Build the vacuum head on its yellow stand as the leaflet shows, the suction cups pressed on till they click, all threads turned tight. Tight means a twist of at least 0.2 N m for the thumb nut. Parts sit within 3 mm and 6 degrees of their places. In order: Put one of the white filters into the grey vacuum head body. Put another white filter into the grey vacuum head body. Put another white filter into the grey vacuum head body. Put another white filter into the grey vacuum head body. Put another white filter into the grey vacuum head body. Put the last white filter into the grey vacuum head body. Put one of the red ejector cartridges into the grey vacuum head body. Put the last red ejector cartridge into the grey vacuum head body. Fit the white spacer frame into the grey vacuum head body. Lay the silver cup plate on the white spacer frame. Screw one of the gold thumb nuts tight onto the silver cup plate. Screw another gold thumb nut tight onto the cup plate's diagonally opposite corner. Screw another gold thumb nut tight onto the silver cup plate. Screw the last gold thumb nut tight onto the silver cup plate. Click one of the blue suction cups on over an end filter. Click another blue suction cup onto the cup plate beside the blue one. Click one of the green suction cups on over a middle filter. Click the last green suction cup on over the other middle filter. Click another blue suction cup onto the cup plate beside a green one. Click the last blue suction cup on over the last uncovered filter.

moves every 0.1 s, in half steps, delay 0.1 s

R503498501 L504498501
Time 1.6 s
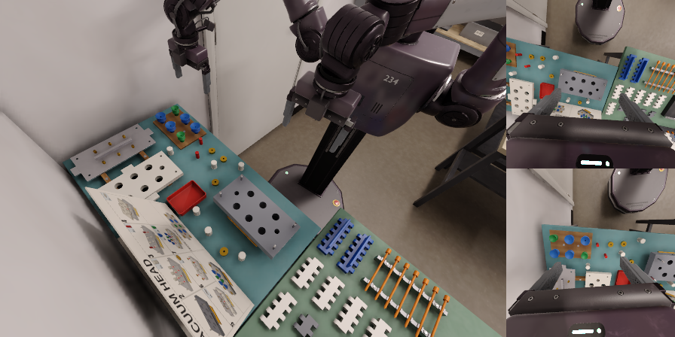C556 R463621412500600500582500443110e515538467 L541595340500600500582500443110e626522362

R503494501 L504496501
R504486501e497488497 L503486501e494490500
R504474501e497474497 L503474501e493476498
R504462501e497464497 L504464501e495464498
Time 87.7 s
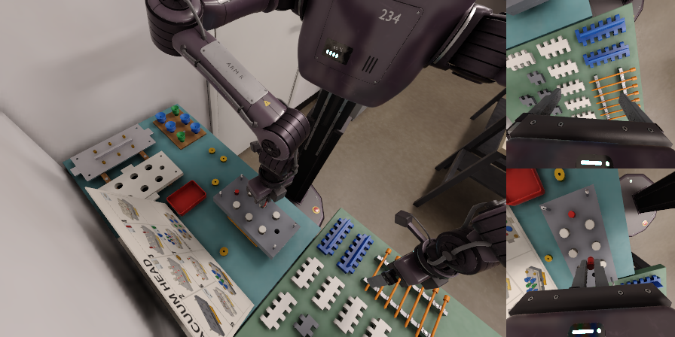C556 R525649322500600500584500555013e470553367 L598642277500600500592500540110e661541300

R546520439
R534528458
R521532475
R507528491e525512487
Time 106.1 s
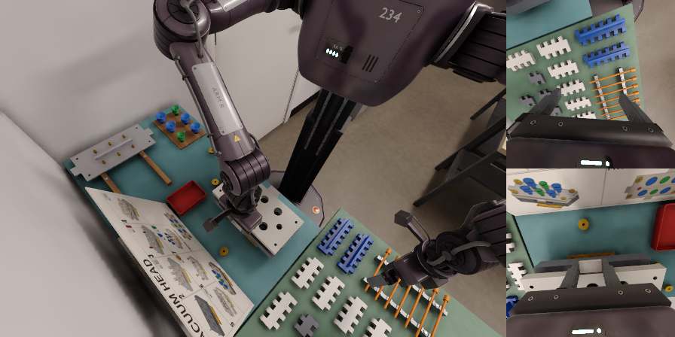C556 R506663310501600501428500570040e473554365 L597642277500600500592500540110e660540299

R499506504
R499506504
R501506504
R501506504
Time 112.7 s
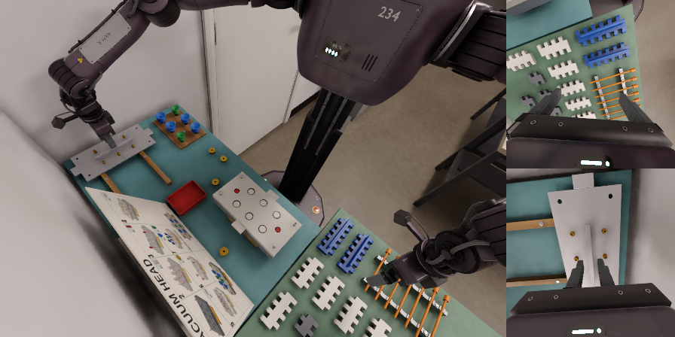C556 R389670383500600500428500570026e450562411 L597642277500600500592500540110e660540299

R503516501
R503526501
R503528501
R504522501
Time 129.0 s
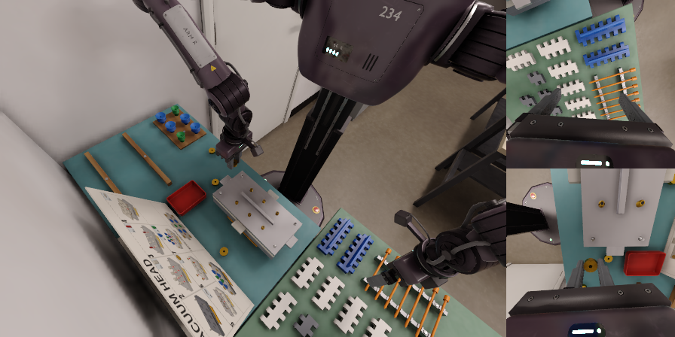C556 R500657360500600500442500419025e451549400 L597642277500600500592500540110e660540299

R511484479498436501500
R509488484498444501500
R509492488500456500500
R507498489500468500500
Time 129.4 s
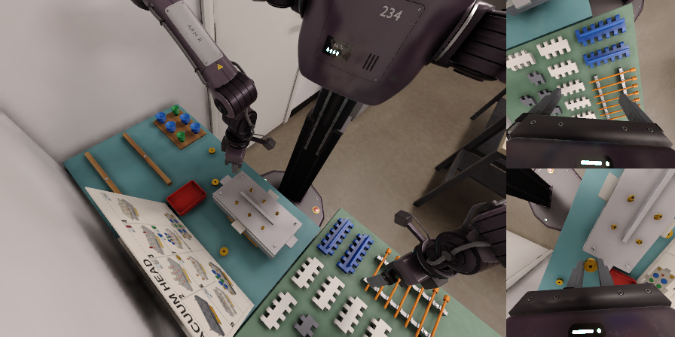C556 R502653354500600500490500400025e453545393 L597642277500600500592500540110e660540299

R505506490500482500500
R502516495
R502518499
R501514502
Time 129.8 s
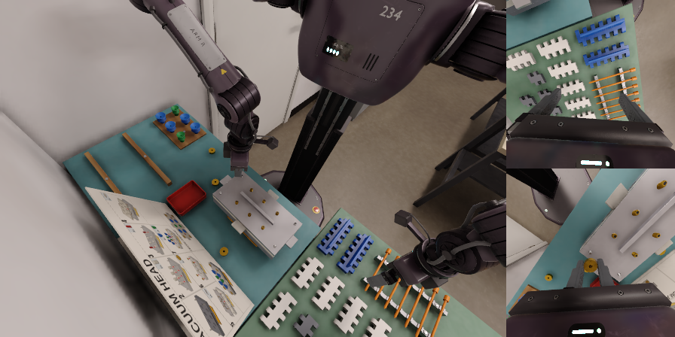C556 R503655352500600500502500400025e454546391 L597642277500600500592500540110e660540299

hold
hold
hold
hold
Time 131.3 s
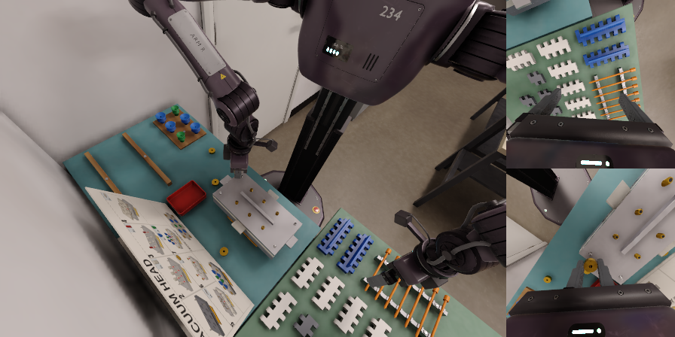C556 R503657352500600500502500400025e454547390 L597642277500600500592500540110e660540299

R508502504
R510502503
R511502502
R510502503
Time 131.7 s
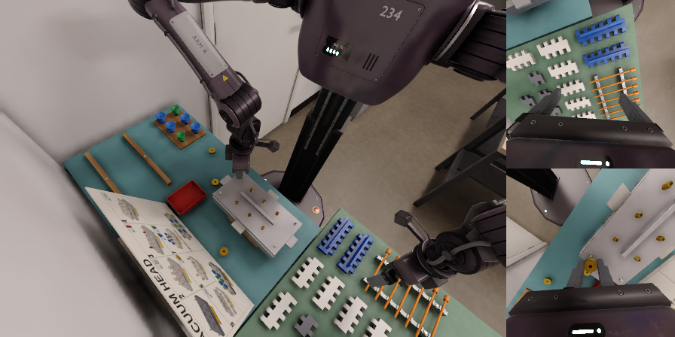C556 R505657352500600500502500400025e455548389 L597642277500600500592500540110e660540299

R507504502
R503508503
R501510504
R501508502
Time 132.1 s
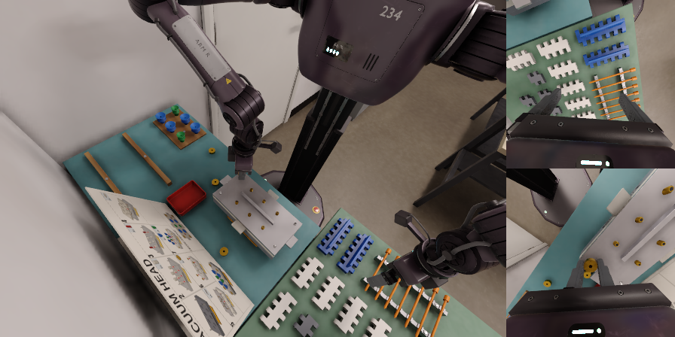C556 R506658352500600500502500400025e455549388 L597642277500600500592500540110e660540299

R499508503
R499508503
R499506503
hold
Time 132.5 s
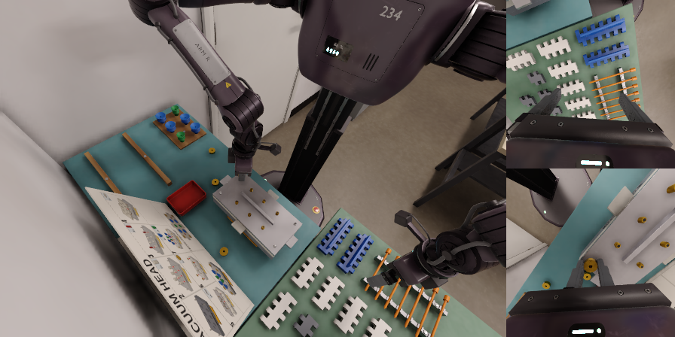C556 R506660352500600500502500400025e456550387 L597642277500600500592500540110e660540299

hold
hold
R499500503
hold
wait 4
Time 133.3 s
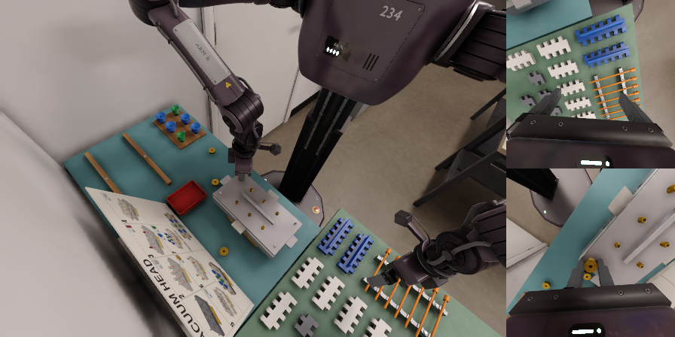C556 R506660352500600500502500400025e456550387 L597642277500600500592500540110e660540299

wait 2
R499502503500526500500
R499504503500554500500
R499504503500578500500
R499504503500596500500
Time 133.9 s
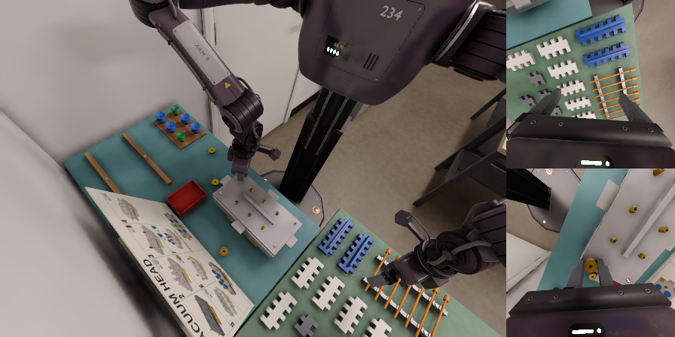C556 R506660352500600500475500403025e455551388 L598642277500600500592500540110e660540299

R499504503500602500500
R499504503500604500500
R499504503500604500500e499520509
R499504503500604500500
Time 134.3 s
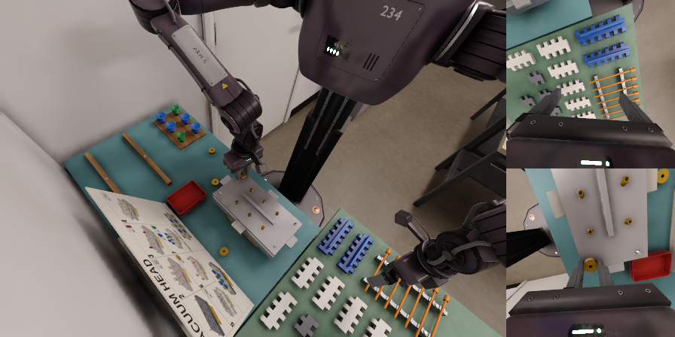C556 R506660352500600500415500448025e454556391 L598642277500600500592500540110e660540299

R499504503500604500500
R499506503500604500500
R499506503500606500500e502518506
R499506503500606500500
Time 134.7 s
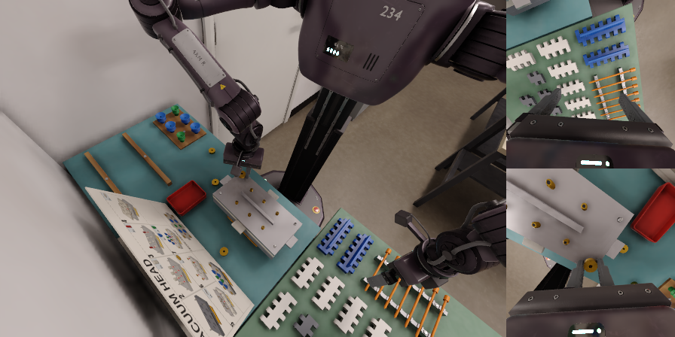C556 R506660352500600500406500533025e454561394 L598642277500600500592500540110e660540299

R499506503500604500500
R499506503500604500500
R499506503500604500500
R499506503500604500500e502516506
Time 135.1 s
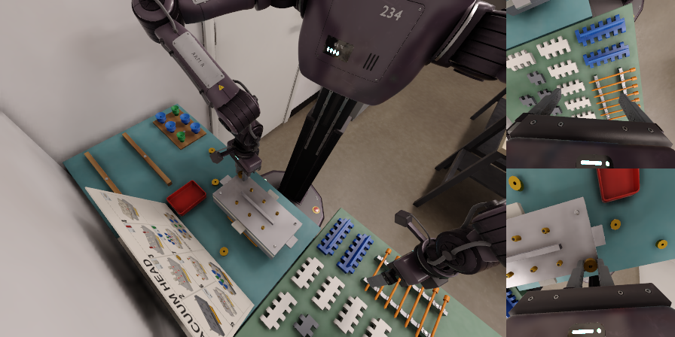C556 R507660352500600500448500585025e454564396 L598642277500600500592500540110e660540299

R499506503500604500500
R499506503500604500500
R499506503500604500500e503510501
R499506503500604500500e500494494
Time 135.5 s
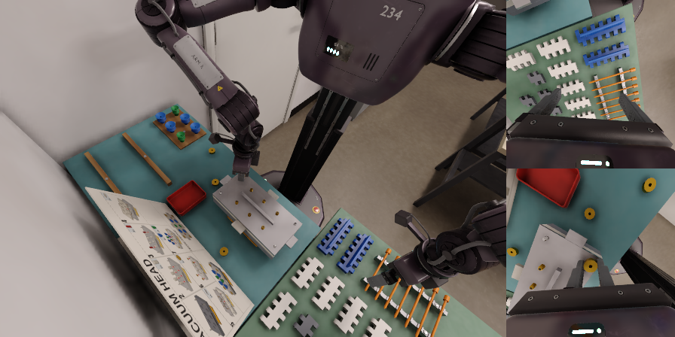C556 R507660352500600500523500597025e454567398 L598642277500600500592500540110e660540299

R499506503500604500500
R499506503500604500500
R499506503500604500500e499500498
R499506503500606500500e500494494
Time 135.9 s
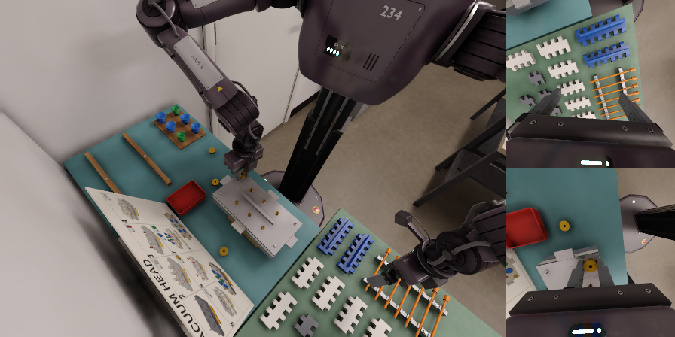C556 R506660352500600500585500553025e454568398 L597642277500600500592500540110e660540299

R499506503500604500500
R499506504500602500500
R499506504500588500500
R499506504500566500500e501508502
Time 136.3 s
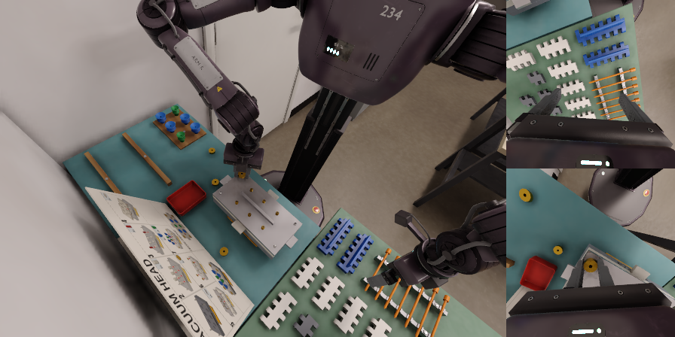C556 R506660352500600500598500480025e454569399 L597642277500600500592500540110e660540299

R499506504500538500500
hold
hold
R499500503
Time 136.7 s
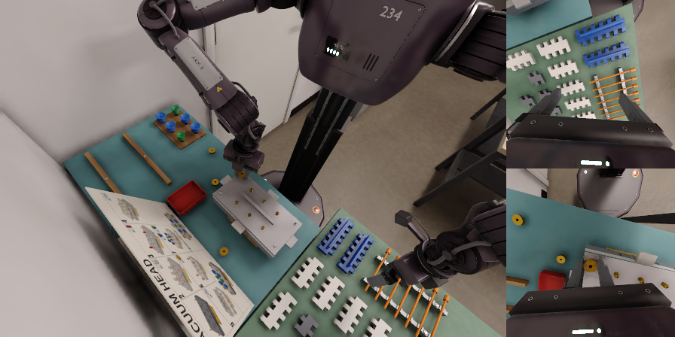C556 R506660352500600500590500457025e454570399 L597642277500600500592500540110e660540299

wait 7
R499498503500500500510
hold
hold
hold
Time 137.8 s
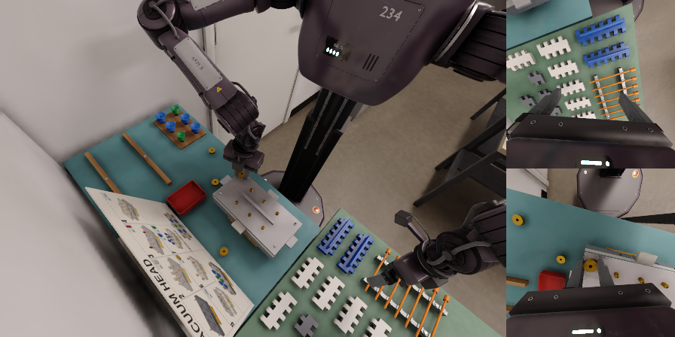C556 R506660352500600500591500457032e454570399 L597642277500600500592500540110e660540299

hold
R501502504500484500500
R501506504500458500500
R501504502500430500500
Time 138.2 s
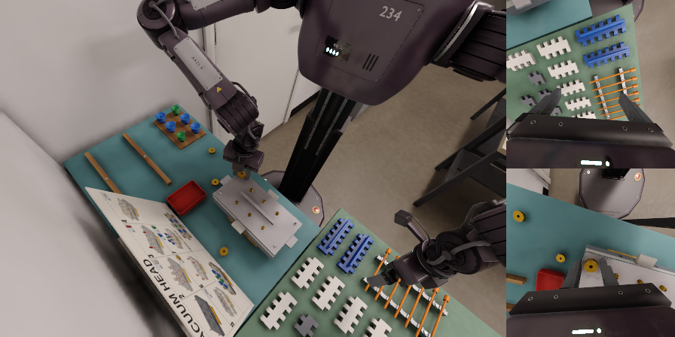C556 R506661352500600500594500466035e454569399 L597642277500600500592500540110e660540299

R499500503500408500500
R499498503500398500500e498484490
R501500502500394500500
R501500502500394500500
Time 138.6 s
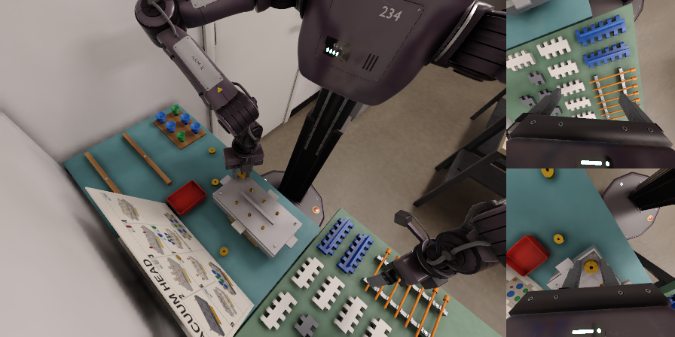C556 R506661352500600500594500535035e454567398 L597642277500600500592500540110e660540299

R501498502500394500500e498480488
R501498502499394498500
R499498503500394500500
R499498504500394500500e500478487
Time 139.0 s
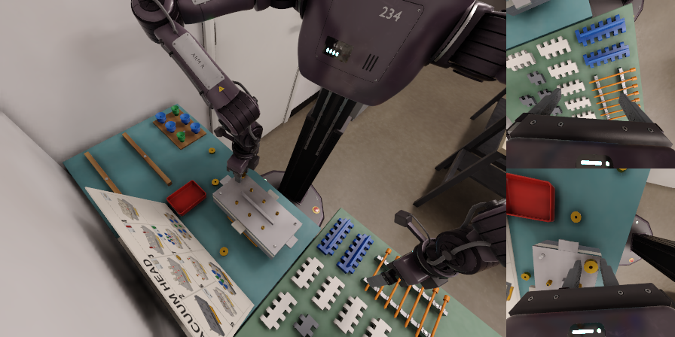C556 R506661352500600500540500592035e454564395 L597642277500600500592500540110e660540299

R499498504500394500500
R501498502500394500500
R501500502500394500500
R501500502499394498500
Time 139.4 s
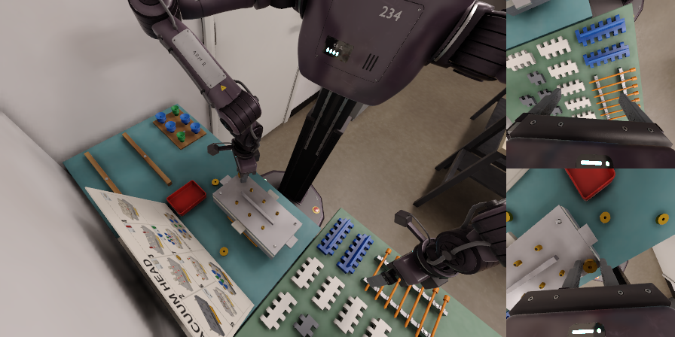C556 R506661352500600501460499592035e454560393 L597642277500600500592500540110e660540299

R499498503500394500500e500476487
R499498503498396501500
R501498502500396500500
R501498502500394500500e505476483
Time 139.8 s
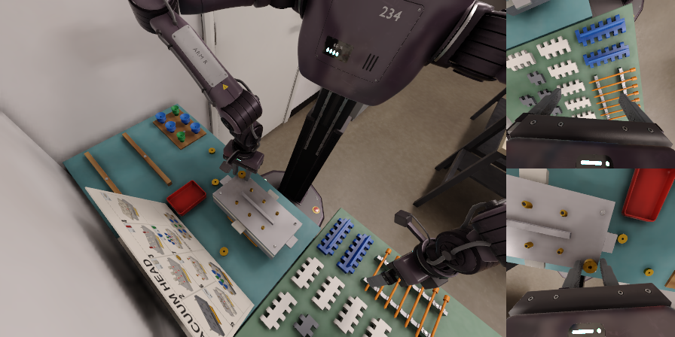C556 R506661352500600500407500536035e455555391 L597642277500600500592500540110e660540299

R499498503500394500500
R499498504499394498500
R501500504499394498500
R501500502500394500500
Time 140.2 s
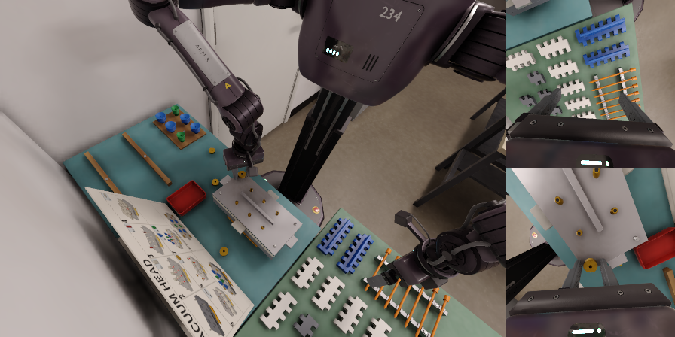C556 R506661352500600500415500448035e456550387 L597642277500600500592500540110e660540299

R499498503500394500500e504492492 Le497500497
R498498501500394500500
R499500503500394500500e498504501
R501498502500394500500
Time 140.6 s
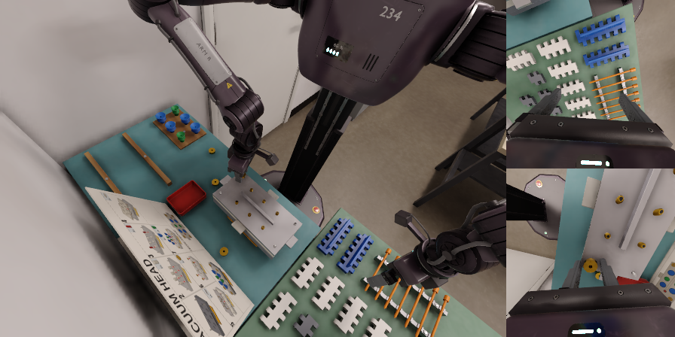C556 R506661352500600500469500405035e456548386 L597642277500600500592500540110e660540299

R499498504500396500500
R499498503500422500500
R499500503500466500500
hold
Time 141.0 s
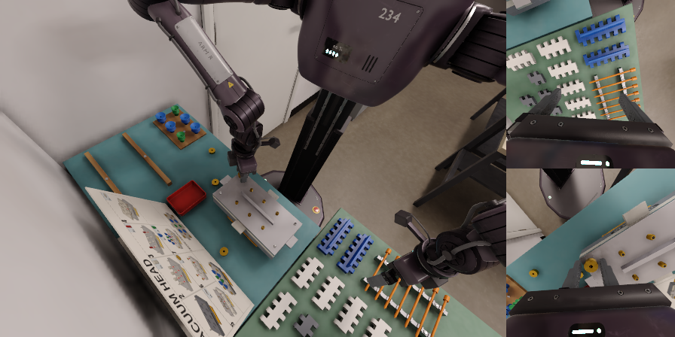C556 R506661352500600500533500406035e457546385 L597642277500600500592500540110e661541300

R499498503500500500483
hold
hold
R501500504
